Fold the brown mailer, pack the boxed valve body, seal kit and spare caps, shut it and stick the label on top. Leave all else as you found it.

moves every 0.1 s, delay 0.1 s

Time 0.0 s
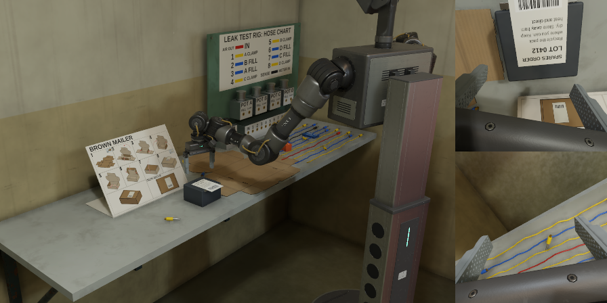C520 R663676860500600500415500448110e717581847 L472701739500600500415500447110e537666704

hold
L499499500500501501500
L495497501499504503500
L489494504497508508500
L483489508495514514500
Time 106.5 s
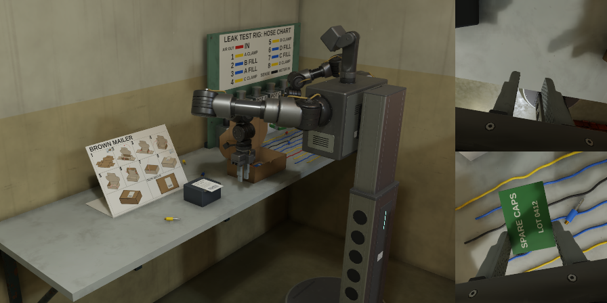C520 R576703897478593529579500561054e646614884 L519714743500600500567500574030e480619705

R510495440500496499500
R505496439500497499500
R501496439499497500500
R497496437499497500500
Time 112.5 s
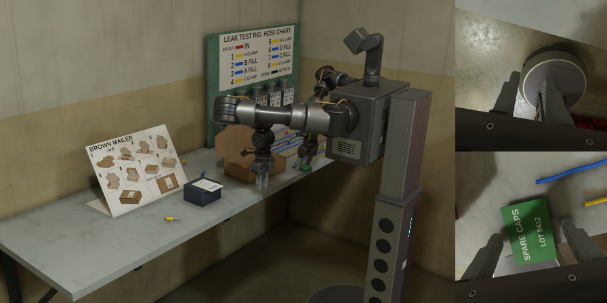C520 R595730820483597516568500573079e625625855 L538714721500600500563500577030e501619681

Re502503501
hold
hold
hold
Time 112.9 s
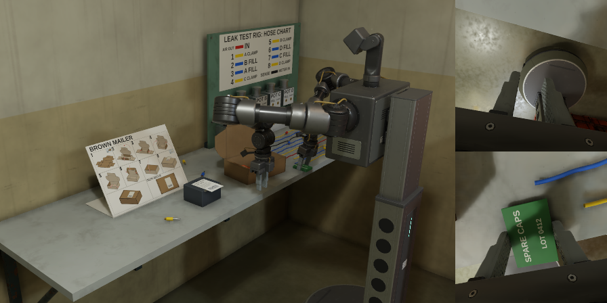C520 R595730820483597516569500573055e626627856 L538714721500600500563500577030e501619681

hold
hold
R499489501500500500490
R497476503
R494467507
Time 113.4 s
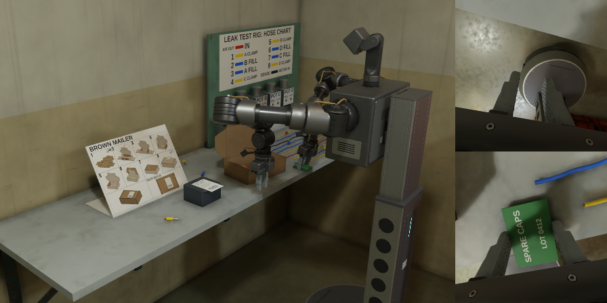C520 R595728820483597516568500573054e626625856 L538714721500600500563500577030e501619681

R492462510
R489459511
R483460510
R472470502500502500500
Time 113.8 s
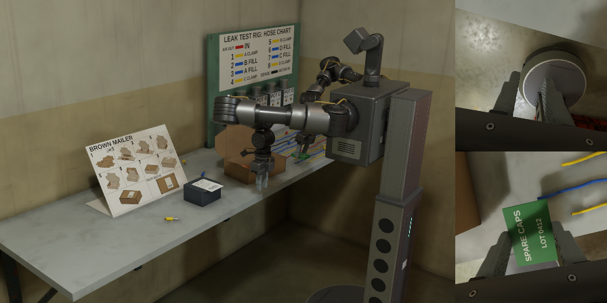C520 R592712824483597516568500573054e630612857 L538714721500600500563500577030e501619681

R460481494501503500500e476485481
R451490486501503500500e465493474
R446495482500503500500e462498470
R446497481500504501500e462501467
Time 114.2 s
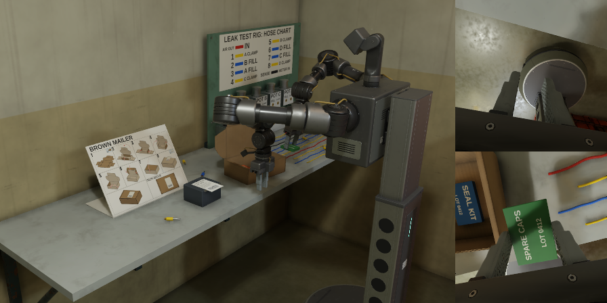C520 R576703822484597517571500570054e621605849 L538714721500600500563500577030e501619681

R446497482500504501500e464502465
R445496482500503501500
R450497483500503501500
R469498489
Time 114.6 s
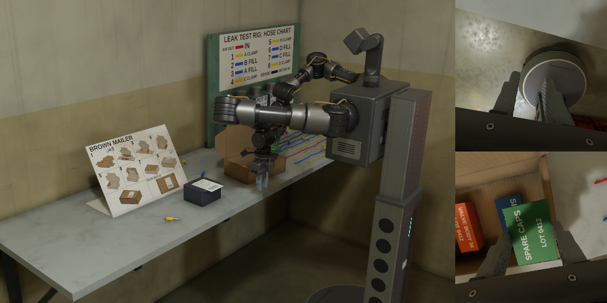C520 R552702814485597517575500566054e605606834 L538714721500600500563500577030e501619681

hold
R500500501
hold
R501502501
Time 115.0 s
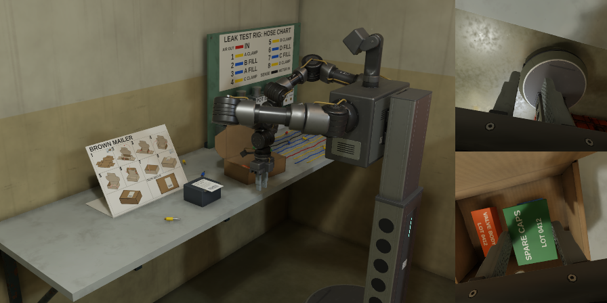C520 R544701811484597518576500565054e601607828 L537714721500600500563500577030e501619681

R501516500
R501531500
R501536501
R501535501
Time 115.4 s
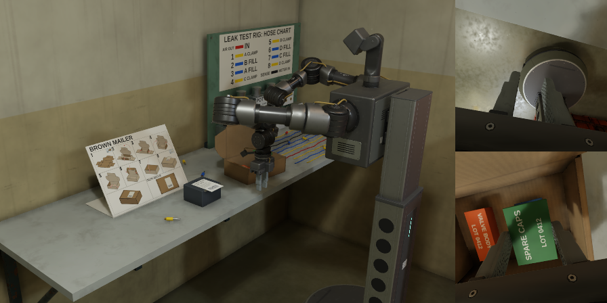C520 R544708811484597518576500565054e600612828 L537714721500600500563500577030e501619681

R501533500
R500530499
R500520500
R500510500
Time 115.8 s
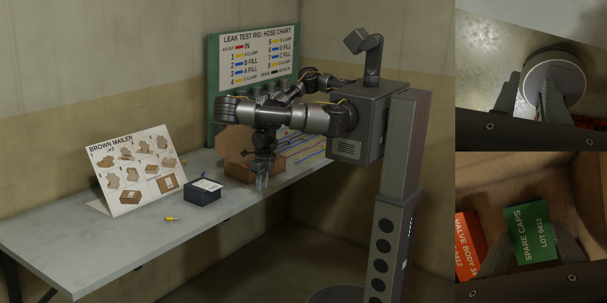C520 R544723812484597518576500565054e598623828 L538714721500600500563500577030e501619681

R501505500
R501505500500500500511
hold
R501505500
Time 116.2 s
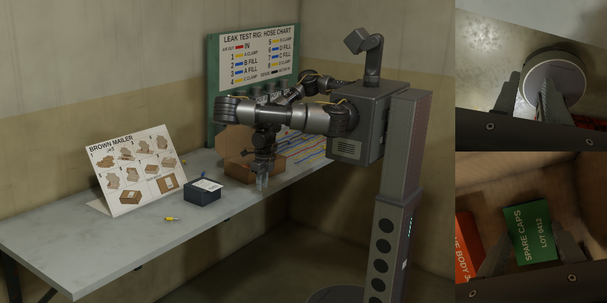C520 R544725812484597518576501565054e598625828 L538714721500600500563500577030e501619681

hold
hold
hold
hold
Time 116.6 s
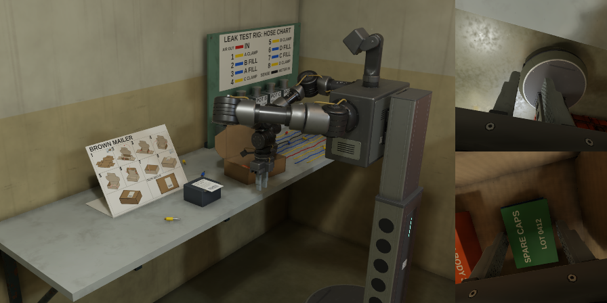C520 R544727812484597518576500565065e598626827 L537714721500600500563500577030e501619681

hold
R499488500 L488483517502514499504
R499474499e500479499 L476466534503528497500
R499461499e502469500 L471459541504533497500
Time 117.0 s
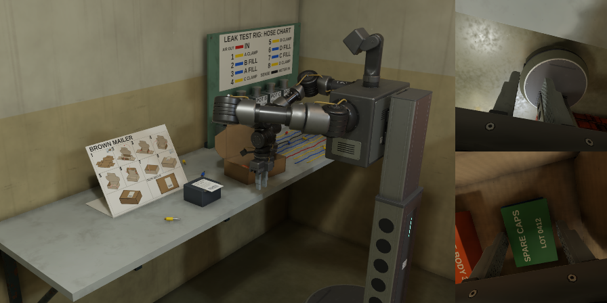C520 R544725812484597518576500565065e598624828 L536712724501600501569499572030e501617681

R501456499500500500469 L471462541505532497500
R506454498500497499500 L469465543505532498500
R514456496499491499500 L468468544505533498500
R528461492498482499500 L467469546506533499500e508480524
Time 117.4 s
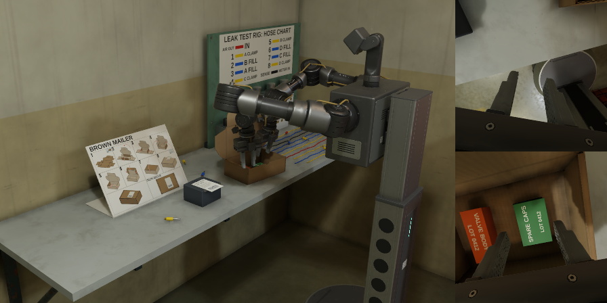C520 R545706811484597518575500567052e600610829 L522695742507600505595492531034e502607683

R542468489497474498500 L468471546507533499500e510479528
R547470494497468498500 L467471547508533500500
R545469505497466499500 L466473547508533500500
R536468521497466500500e556476536 L465477548508533500500
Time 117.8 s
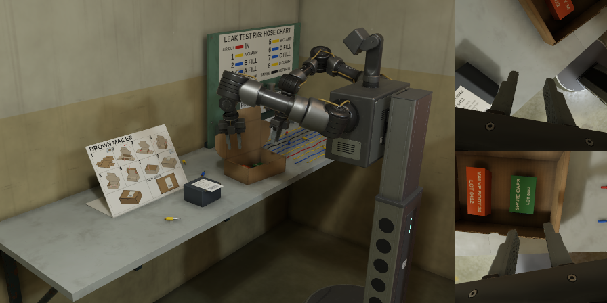C520 R560691808481598509547501588034e614597839 L508682762513599510598489481034e506598695

R525470535497467501500 L465481548508531501500
R512475542498468502500 L467486545508529501500
R502481542498472503500 L470491541507526501500e533509563
R493485543498473504500 L476494532506520502500e528516551
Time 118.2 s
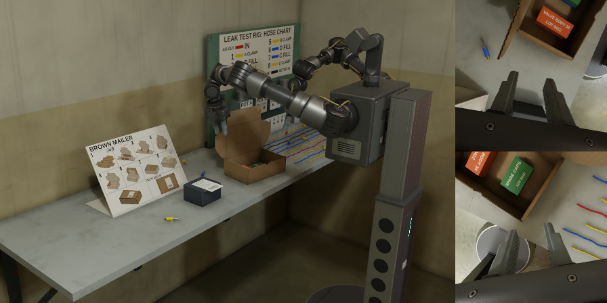C520 R571678820478597495499505600034e637590853 L494673782520597514578493438034e517596719

R484488547499470505500 L487496516503511502500e514511525
R476491549500468507500 L496501503501503501500e503505506
R471494549500467508500 L498502498e499501499
R475496540500473507500
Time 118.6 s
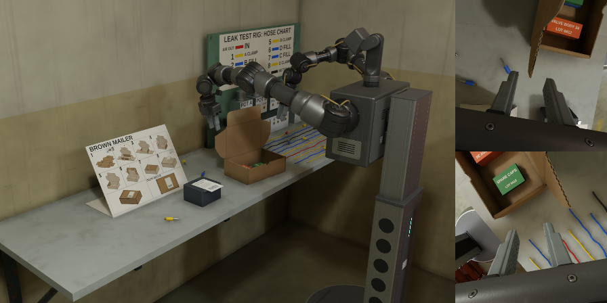C520 R565673841475595482456505590034e644591857 L488671791521597515565498424034e525600733

R486498521500486504500
hold
hold
hold
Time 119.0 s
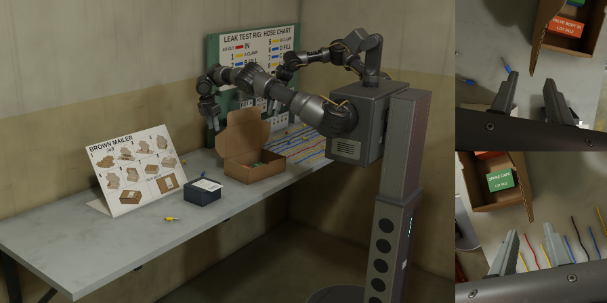C520 R558672852474593475435502576034e638592855 L487671790521597515565498424034e524600733

R500500500
hold
hold
L500500499
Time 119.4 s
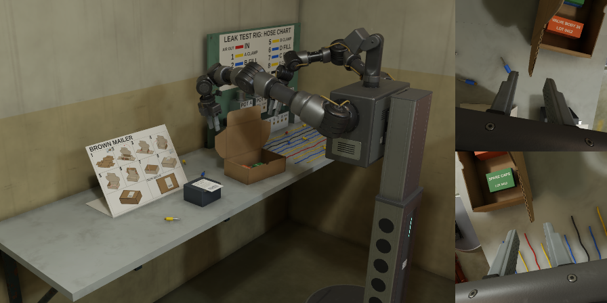C520 R558672852474593476435502576034e639593855 L487671790521597515565498424034e524600733

hold
hold
hold
R497511496 L503512501501500500500
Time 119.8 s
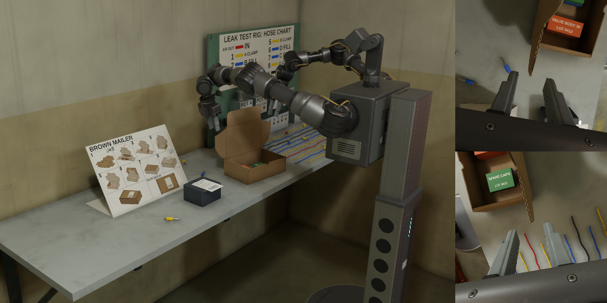C520 R559672852474594476435502576034e639593855 L487671790521597515565498424034e524600733

R494522492501500501500 L506523501
R493527490 L506527500501500501500
R493524491501499501466 L505524500501499501466
R496514494 L504515500501499501500
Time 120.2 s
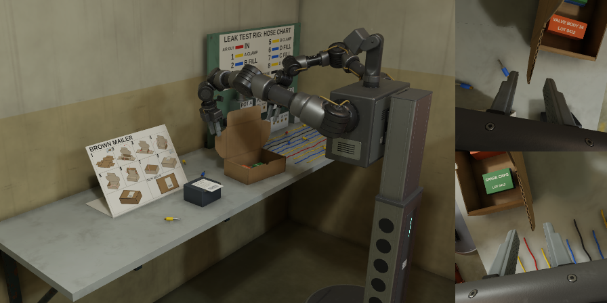C520 R557679849474594477435501576034e636597856 L489679790520597516565499424034e521602730

hold
L501499500
hold
hold
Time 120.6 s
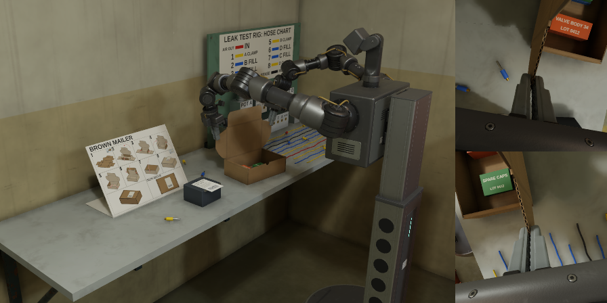C520 R555683848473594477434500575002e635599856 L490683790519597517566501425003e519604728

R501499499500502500500 L501500499500498500500
R503499494500513500500 L506500496500488500500
R505499488500525500500 L511500493500476500500
R506499485500530501500e512498505 L514500491500471499500
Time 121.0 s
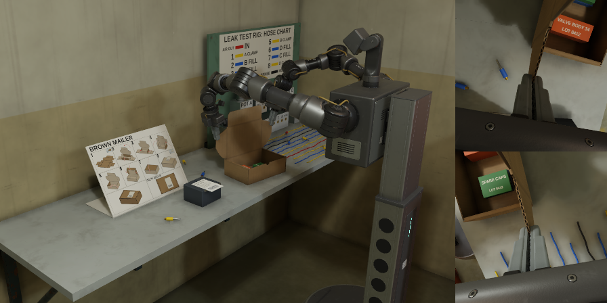C520 R556683847471594479441500581002e637599857 L491683790517597519572501430002e517603725

R505499484500530501500 L515500492501470499500
R503499483500530500500 L516500494501469499500
R501499483500530500500 L517500496501470499500
R500500483500530501500 L517500498501470499500
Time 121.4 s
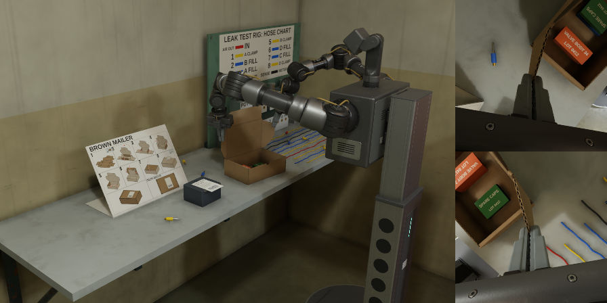C520 R559683841464593495482499598002e640599859 L496683786507597525595501469002e510604710

R499500483500531501500 L518500499501470499500
R498500482500530502500 L518500500502470500500
R497501482501530502500 L518501500503470501500
R496502482502529503500e466493476 L518503501504470501500
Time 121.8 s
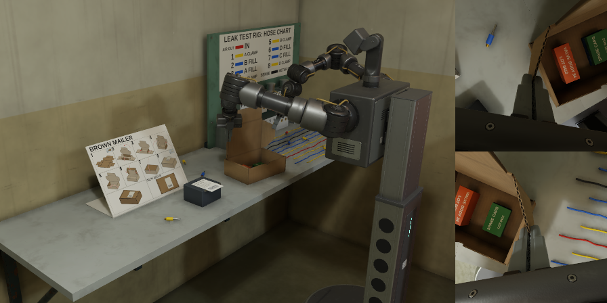C520 R559683834464592512528499596002e633597854 L503683786494596527599502514002e508606707

R496503481502529505500e464493471 L518504501506470501500
R498506480505527508500e462495467 L519506499510473504500
R500509479508525512500e457491455 L519509497513476507500e501504504
R505513480511517514500e455488444 L517514493516483509500e502502504
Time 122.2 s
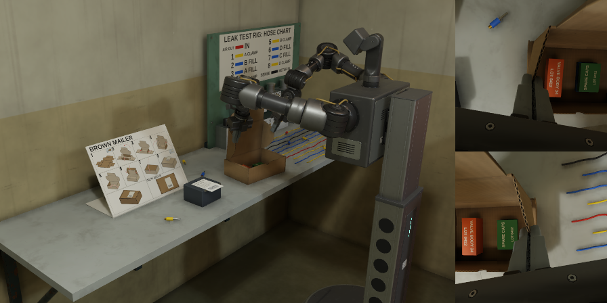C520 R557685826466588532567499575002e617595842 L511685786478593530583502556002e508608709

R509517482515509515500e452494432 L515518488518491512500e500509503
R512520485518502515500e449509421 L513520485517498514500
R512519489518497513500e454527423 L510520486515503514500
R508512493512496508500 L505513491509503509500
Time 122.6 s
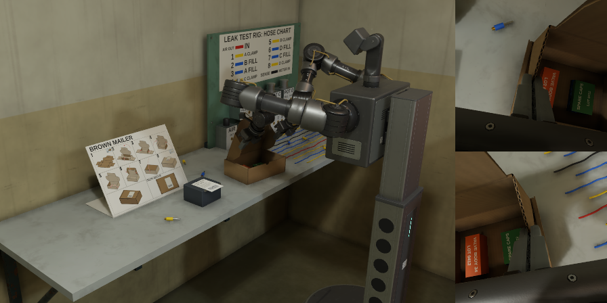C520 R560692819454570555578502563002e597594814 L518692782457576548573499568002e508612710

L502505497502501503500
hold
hold
hold
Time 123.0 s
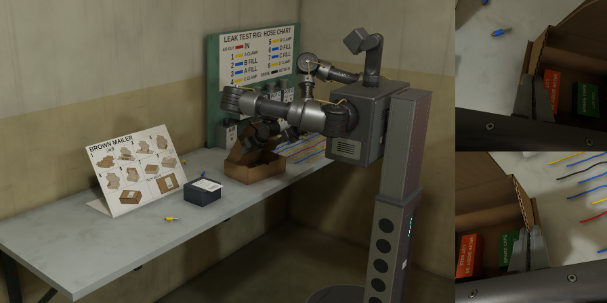C520 R562695817448561560576500566002e590600802 L519695779452568556575500566002e507617711

hold
hold
hold
hold
L500501501499500500518
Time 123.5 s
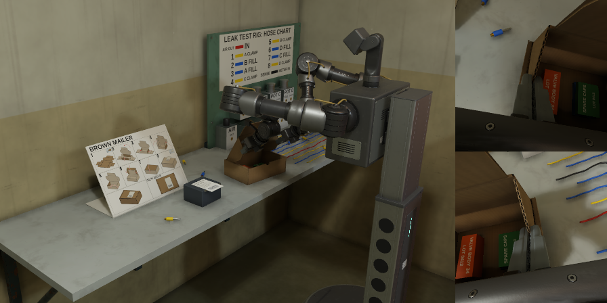C520 R563695817448561560576500565002e590600802 L519695779452568556575500566002e507617711

L500499501
L503493495499501500500
L505484487499501498500e501476494
L498474480500494488500e498462475
